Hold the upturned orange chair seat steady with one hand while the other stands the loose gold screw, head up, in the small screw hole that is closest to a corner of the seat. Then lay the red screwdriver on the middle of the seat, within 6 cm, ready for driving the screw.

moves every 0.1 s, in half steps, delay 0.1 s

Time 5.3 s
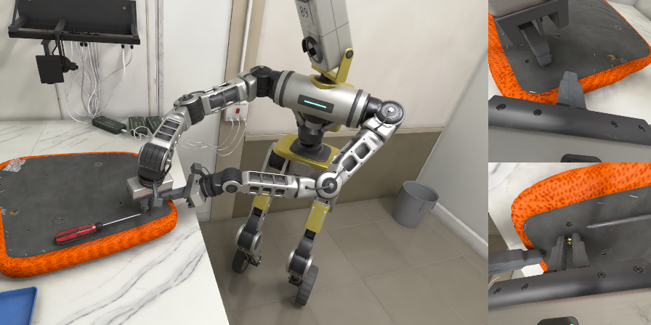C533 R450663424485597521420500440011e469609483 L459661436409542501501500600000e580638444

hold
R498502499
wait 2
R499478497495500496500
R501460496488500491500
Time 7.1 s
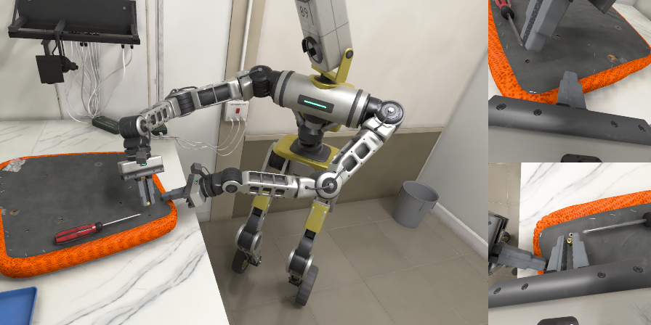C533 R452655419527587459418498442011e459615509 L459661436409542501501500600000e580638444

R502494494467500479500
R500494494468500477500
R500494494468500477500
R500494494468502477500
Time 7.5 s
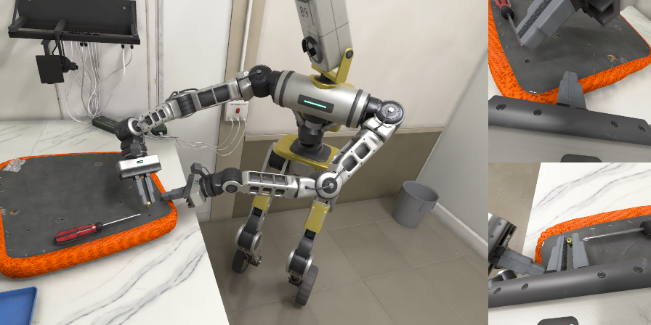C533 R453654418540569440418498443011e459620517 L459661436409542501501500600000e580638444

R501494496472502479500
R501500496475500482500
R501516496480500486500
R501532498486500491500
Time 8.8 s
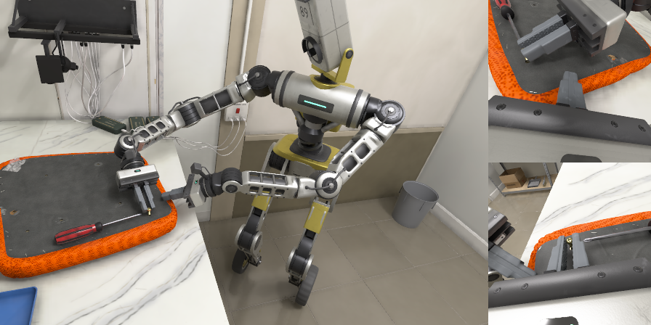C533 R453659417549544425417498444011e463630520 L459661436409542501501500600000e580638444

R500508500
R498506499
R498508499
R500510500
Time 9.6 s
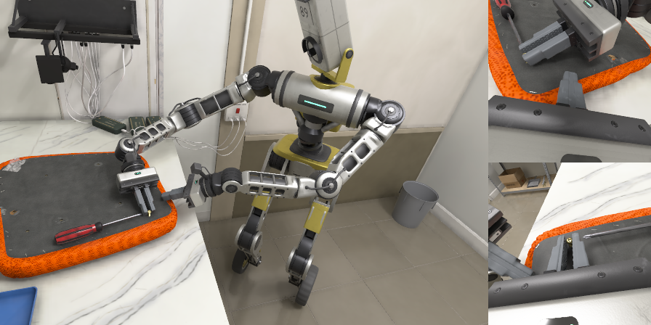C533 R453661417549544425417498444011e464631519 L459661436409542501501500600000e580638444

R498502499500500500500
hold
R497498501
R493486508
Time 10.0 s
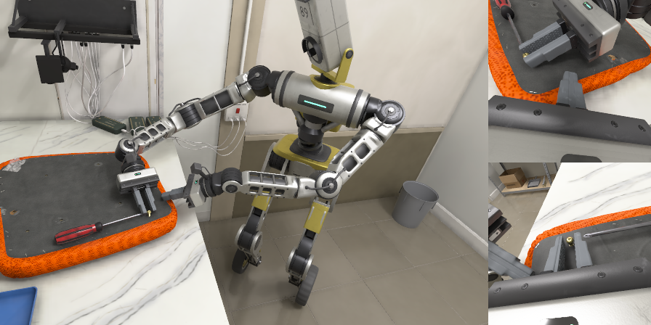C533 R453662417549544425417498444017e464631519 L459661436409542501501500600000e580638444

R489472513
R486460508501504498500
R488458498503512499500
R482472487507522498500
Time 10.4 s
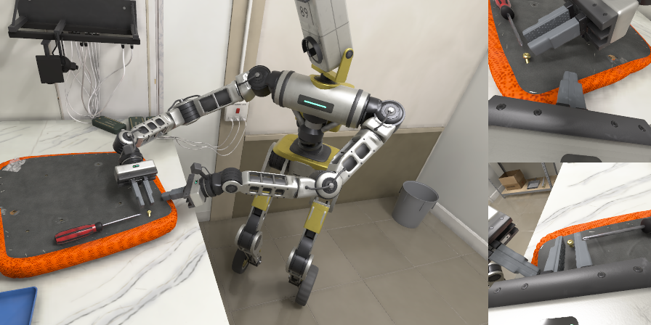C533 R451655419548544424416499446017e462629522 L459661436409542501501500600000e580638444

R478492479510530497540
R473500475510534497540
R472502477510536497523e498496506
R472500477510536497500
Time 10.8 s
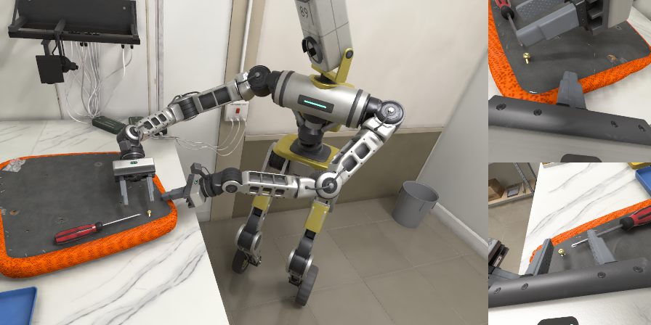C533 R446652414531549418406503466060e461626524 L459661436409542501501500600000e580638444

R474502478510536497500
R472500477509536499500
R474500479509536499500
R474502479510536497500
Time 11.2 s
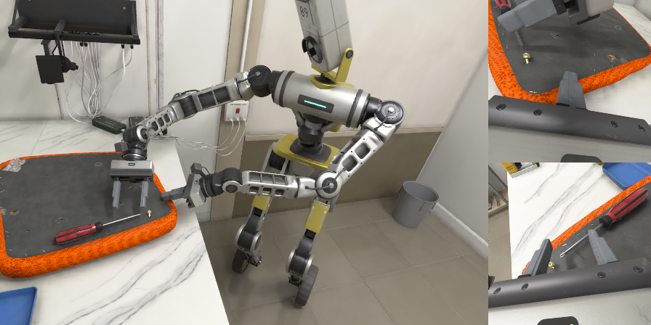C533 R441652410509554416400505493060e460624524 L459661436409542501501500600000e580638444

R474502479510536495500
R474500479510536497500
R473500481510536497500
R473502481510536497500
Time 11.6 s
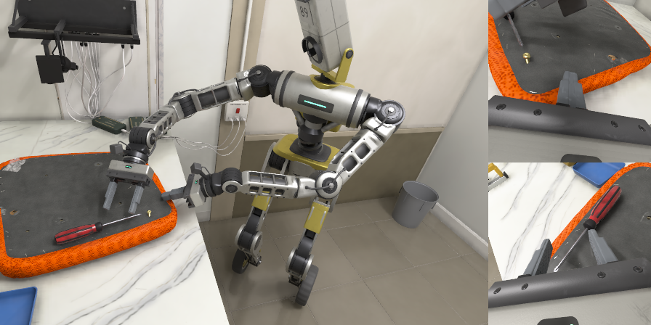C533 R436652405489560421402507519060e459622520 L459661436409542501501500600000e580638444

R473502481510536497500
R472502483510538497500
R472500483510538497500
R474502484510536497500
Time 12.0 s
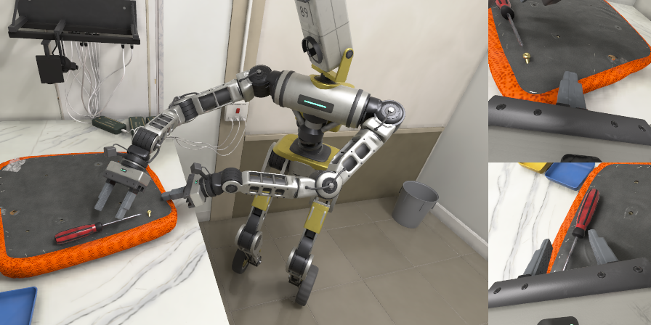C533 R430652402470566431411506545060e461622511 L459661436409542501501500600000e580638444

R475502482510536497500
R474500484510536497500
R476500485509536499500
R478500485509534499500
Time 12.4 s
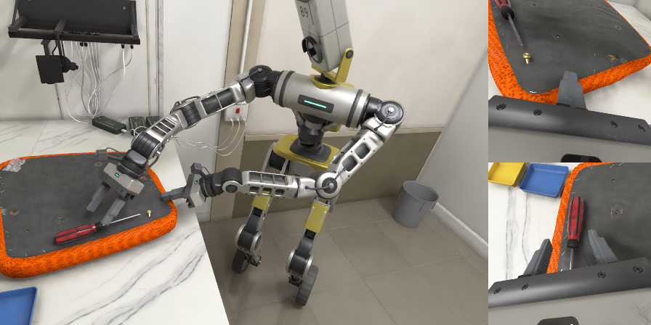C533 R424652398454571446426504568060e464621499 L459661436409542501501500600000e580638444

R480500486510532497500
R483500487507526498500e518470451
R490502492504518500500e511474466
R493500497
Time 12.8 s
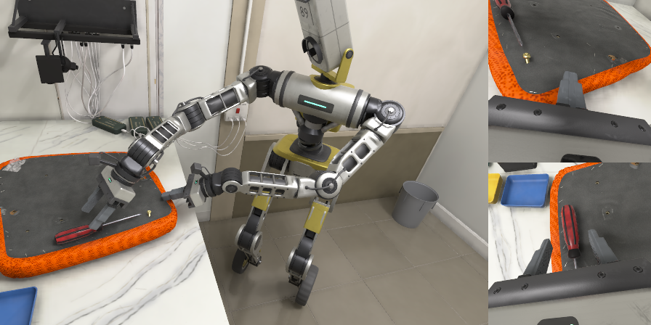C533 R421652395445574461443500582060e469617487 L459661436409542501501500600000e580639444

hold
R498502499500500500500
hold
R501502498
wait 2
R491522495 L505492498
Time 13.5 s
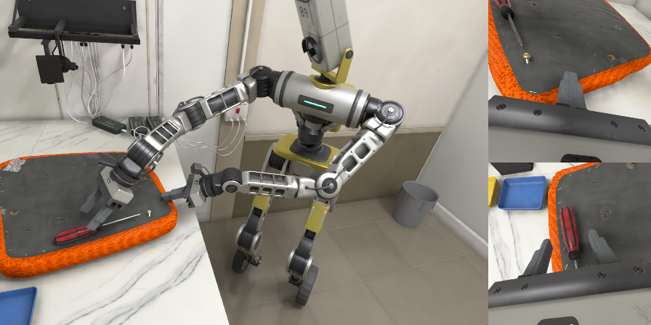C533 R420652395444574463445500583060e470615485 L459661436409542501501500600000e580639444

R485540490e511492483 L511466498e508492479
R483544489e513486477 L527442502e527496463
R485530490500500500500e515488476 L549440506e542508462
R490524492e517494478 L563446509
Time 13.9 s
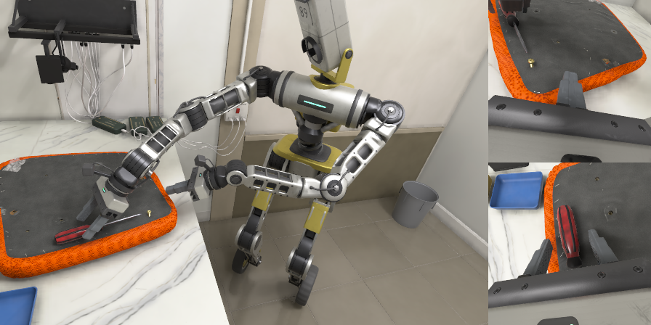C533 R417659393444574463445500583060e472614482 L463654436410544501501500600000e583638440

R491516495500500500460 L565450509
R494508498500500500460 L557458508
R498502499500500500460 L543468505
R500500500500500500490 L523482502
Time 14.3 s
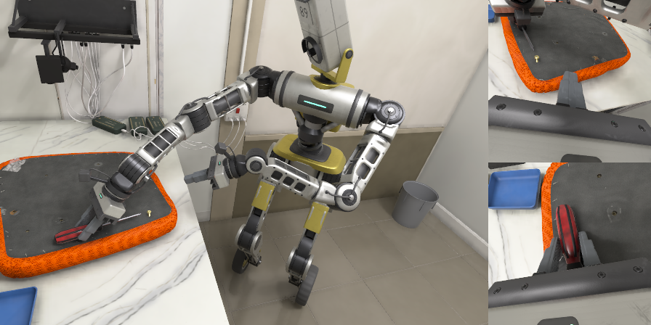C533 R416662392444574463445500583031e475613478 L476643438410544501501500600000e593641434

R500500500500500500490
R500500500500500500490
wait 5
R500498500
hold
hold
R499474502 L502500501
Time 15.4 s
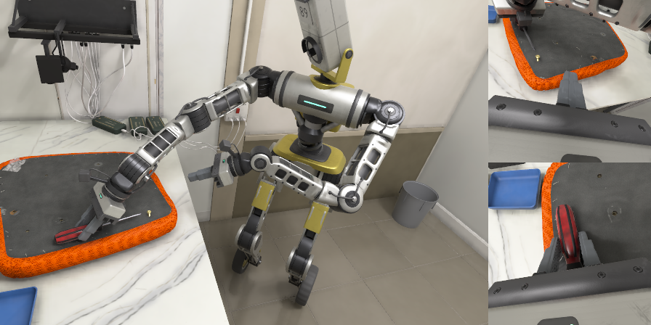C533 R416662392444574463445500583031e475613478 L478642438410544501501500600000e595642433

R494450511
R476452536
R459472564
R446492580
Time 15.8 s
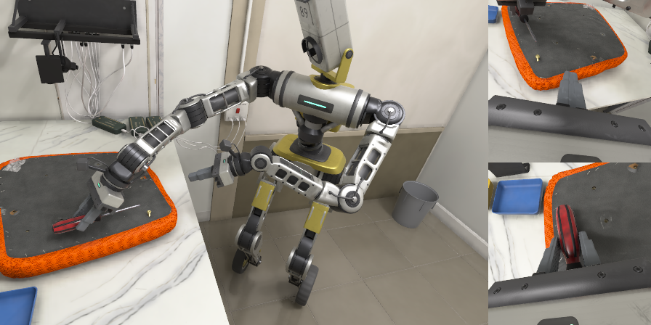C533 R414654395444574463445500583032e470611483 L478642438410544501501500600000e595642433

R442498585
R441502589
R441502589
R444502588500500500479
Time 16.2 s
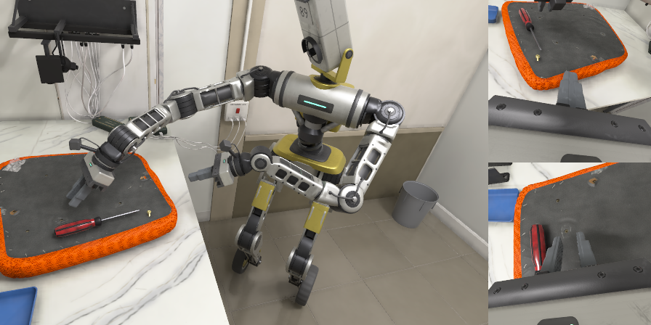C533 R402653413444574463445500583021e460612500 L478642438410544501501500600000e595642433

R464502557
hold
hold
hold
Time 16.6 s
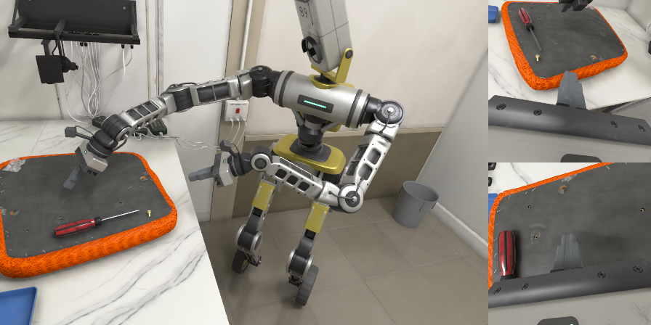C533 R394653426444574463444500583000e457612510 L478642438410544501501500600000e595642433

R503500497500500500540
R518498479501500498540
R537498458504500495540
R555496438505502493526
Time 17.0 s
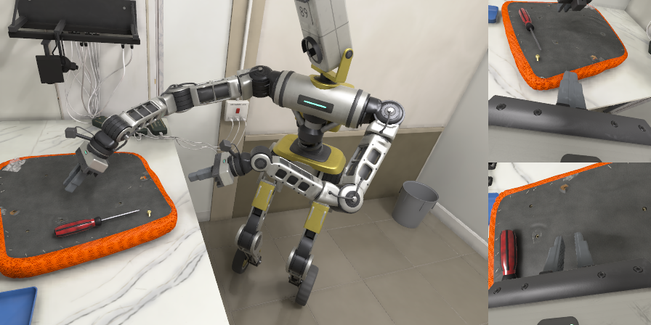C533 R395653424445575463444500583034e457612509 L478642438410544501501500600000e595642433

R566494426505502491500
R569494423505502491500
R568496427507502492500
R554496441505502493500
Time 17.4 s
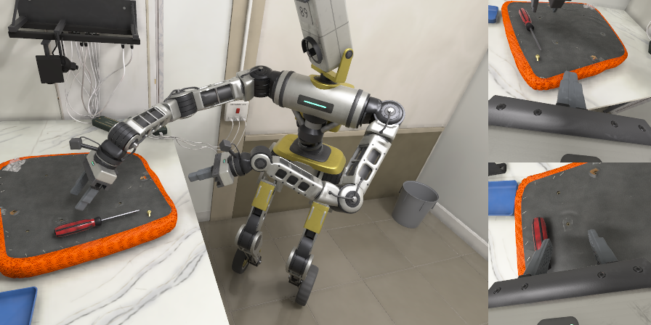C533 R408652409449579466445500584060e463611495 L478642438410544501501500600000e595642433

R537496458504500495500
R518498481
R507500492
hold
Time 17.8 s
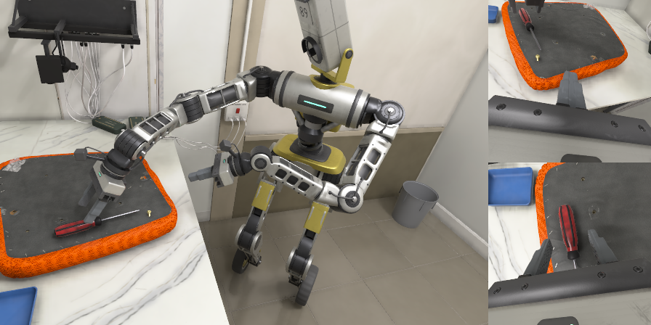C533 R417651400452582469446500584060e468608484 L478642438410544501501500600000e595642433

hold
R493520497
R486540493
R486546491
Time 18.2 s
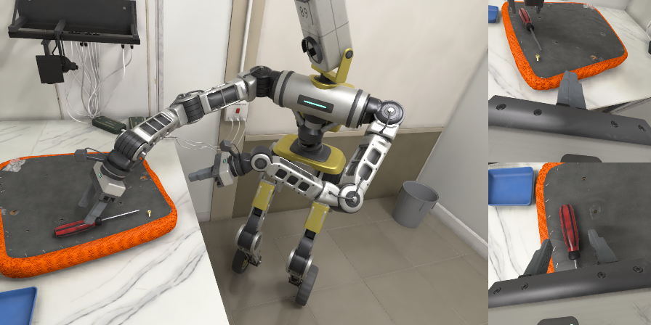C533 R417653399452582469446500584060e469609484 L478642438410544501501500600000e595642433

R488536491
R489526494
R491516495
R495508496
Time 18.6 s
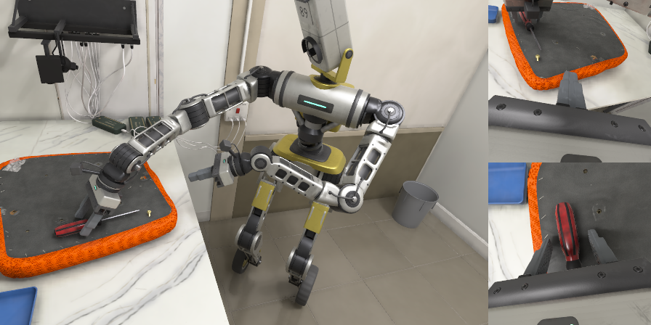C533 R414661398452582469446500584060e474609478 L478642438410544501501500600000e595642433

hold
hold
R500498500498500499460
R500500500500500500460
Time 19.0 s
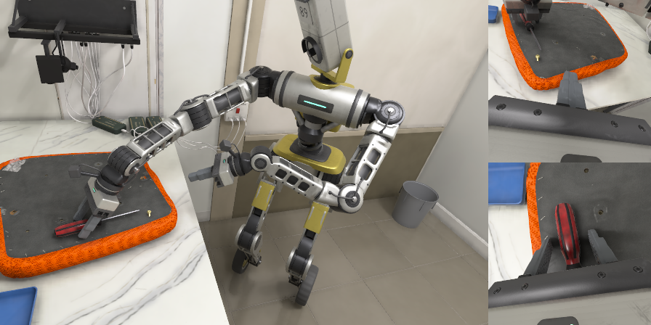C533 R413662397452582469446500584060e476609476 L478642438410544501501500600000e595642433

R500500500500500500460
R500500500500500500469
hold
hold
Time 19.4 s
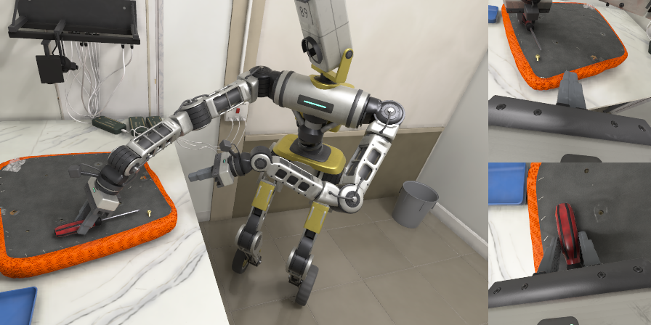C533 R413662397452582469446500584031e475609476 L478642438410544501501500600000e595642433

R499476502
R495454509
R480452531
R465468553
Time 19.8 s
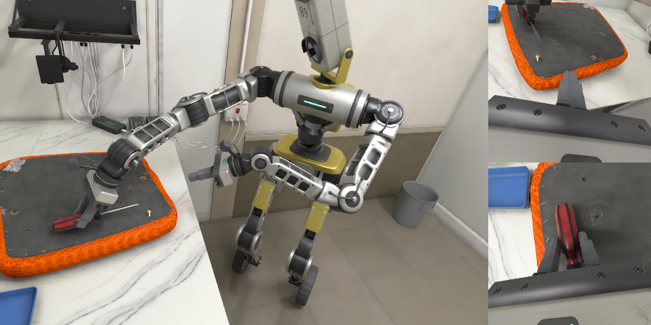C533 R412656399452582469446500584031e473608479 L478642438410544501501500600000e595642433

R450486571
R445496580
R444500581
R446502582
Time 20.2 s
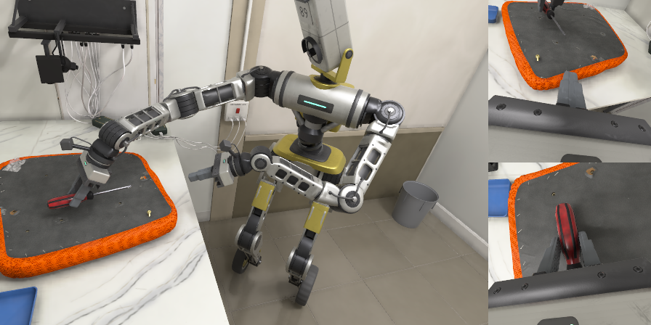C533 R402653414452582469446500584031e463609493 L478642438410544501501500600000e595642433

R447502578
R451506574
R465522553
R481538529
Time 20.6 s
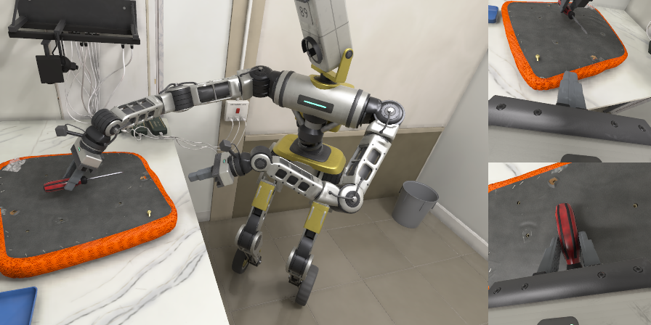C533 R391654430452582469446500584031e458610506 L478642438410544501501500600000e595642433

R492540510
R497530501
R500516500
hold
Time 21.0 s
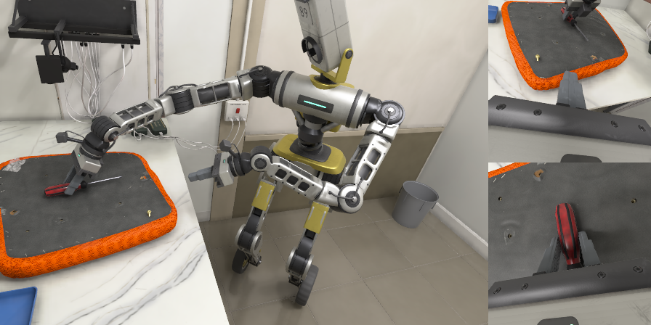C533 R389662433452582469446500584031e458612508 L478642438410544501501500600000e595642433

hold
R500500500500500500527 L500500500500500500540
L500500500500500500540
L500500500500500500540
L500500500500500500527
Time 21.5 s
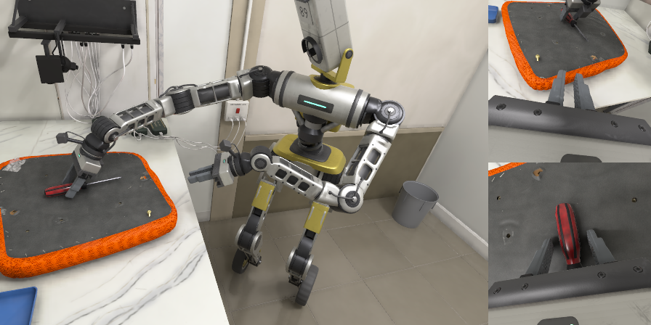C533 R389662433452582469446500584058e458612508 L478642438410544501501500600031e595642433

hold
hold
R506486502
R512462507
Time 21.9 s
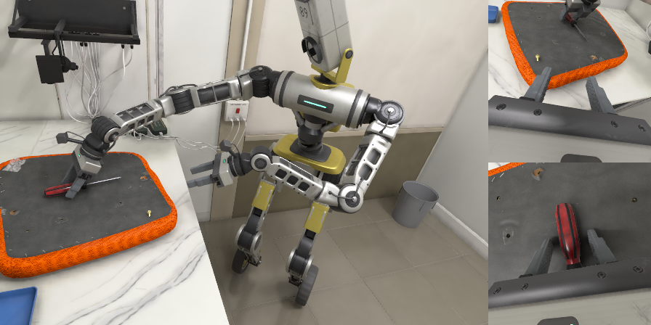C533 R389662433452582469446500584058e458612508 L478642438410544501501500600058e595642433

R518440513
R529430519
R540426526
R546424532
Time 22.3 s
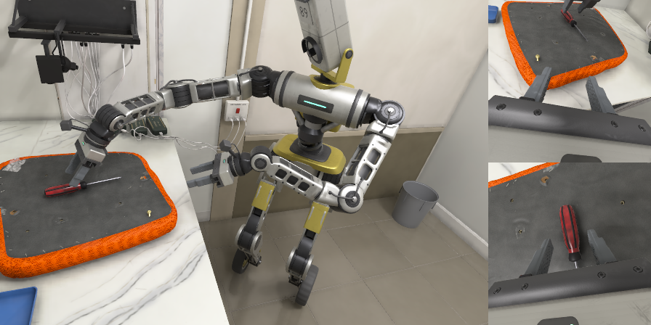C533 R393651435452582469446500584058e455609515 L478642438410544501501500600058e595642433

R542430531
R534446523
R522468515
R509486505
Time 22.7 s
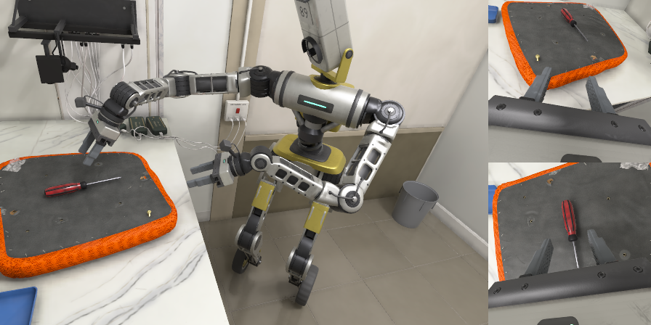C533 R402636441452582469446500584058e453604525 L478642438410544501501500600058e595642433

hold
R501502498
hold
hold
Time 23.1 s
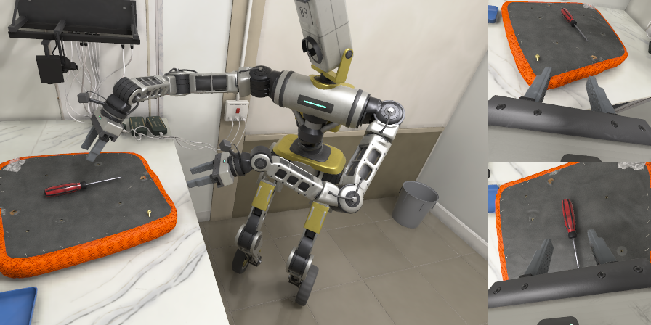C533 R403634442452582469446500584058e453604526 L478642438410544501501500600058e595642433

hold
hold
hold
hold
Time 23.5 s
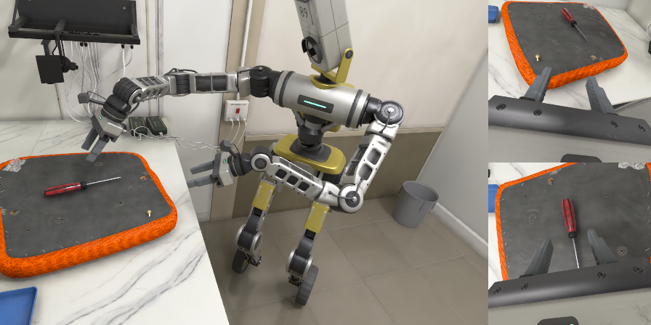C533 R403634442452582469446500584058e453604526 L478642438410544501501500600058e595642433

hold
hold
hold
hold
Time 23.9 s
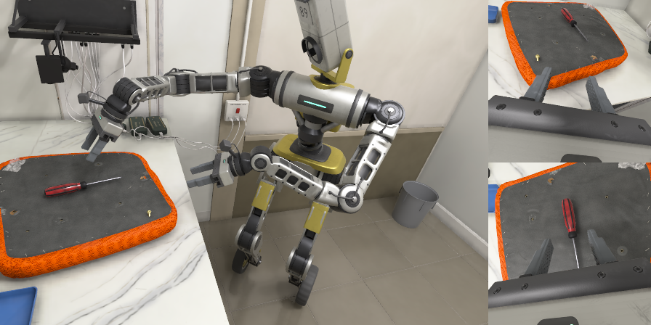C533 R403635442452582469446500584058e453604526 L478642438410544501501500600058e595642433

done
